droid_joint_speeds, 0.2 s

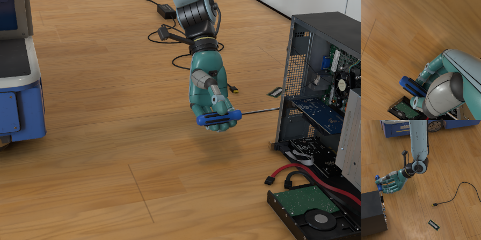R joints -91 99 32 22 -62 52 -42, 442 615 91, 99 3 -15, -15 -8 -99, 18, tips 18 38 148, 25 75 149, 4 74 150, -15 72 144, -33 70 130. Camera 1283 236 573, -83 29 -47, 32 95 3

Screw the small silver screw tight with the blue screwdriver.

[-0.08, 0.41, -0.26, -0.32, -0.09, 0.39, -0.04, 0.97, 0.000, 0.000, 0.000, 0.000, 0.000, 0.000, 0.000, 0.000, 0.000, 0.000, 0.000, 0.000, 0.000, 0.000, 0.000]
